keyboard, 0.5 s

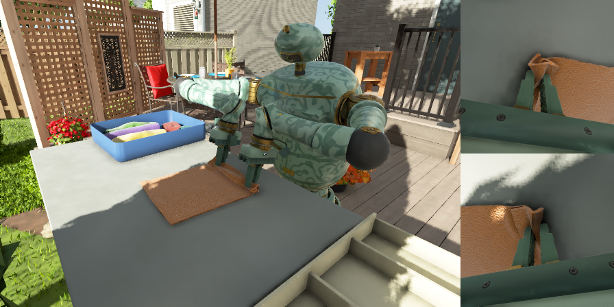R -33 411 884, -20 97 -12, 74 23 63, 10. L 67 411 729, -21 97 -13, -79 -25 -56, 11. Base. Camera 1232, 0 39 92, 100 -1 0

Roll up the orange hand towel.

R> d5 r3 w3 i2 l3 x4 L> d5 r3 w4 i2 l3 x5
